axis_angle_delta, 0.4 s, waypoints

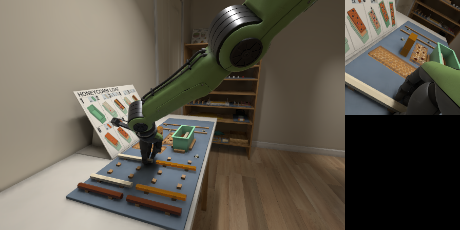R 296 -667 28, 10 -9 -99, -66 -75 0, 19, tips 15 30 125, 24 64 126, 6 64 125, -10 41 66. Base. Camera 422 -135 330, -38 -89 -25, -92 39 -1

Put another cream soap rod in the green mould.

position: 0.0 0.0 0.0; rotation: 0.68 -0.62 -0.38 0.1; gripper: 1.3; thumb: 0.0 0.5 0.0; index: 0.0 -0.5 0.0; middle: 0.0 -0.4 0.0; ring: 0.0 0.0 0.0
base: 0.0 0.0 0.0
